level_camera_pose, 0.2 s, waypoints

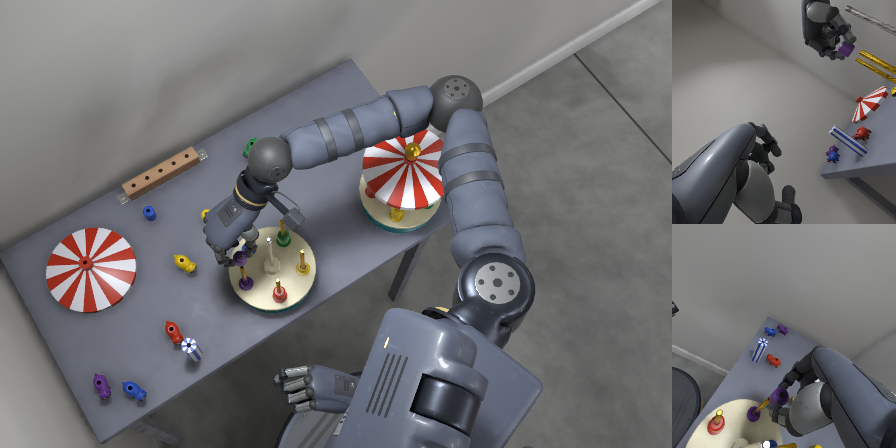R -122 1233 398, 10 98 -18, -85 -1 -52, 9, tips 15 29 124, 15 62 126, 7 45 63, -10 43 56, -22 42 51. L -36 1286 171, -79 60 -15, 62 75 -24, 25, tips 16 -19 107, 17 -75 107, 6 -43 74, -10 -40 66, -21 -39 59. Base. Camera 2216, 4 94 35, 100 -4 0
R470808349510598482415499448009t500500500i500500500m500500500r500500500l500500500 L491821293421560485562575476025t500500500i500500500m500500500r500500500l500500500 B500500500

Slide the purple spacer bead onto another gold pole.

R470809348511598482415499447000t501513497i502487496l501499501 L491822293422560485562575476025t500499500m500500499
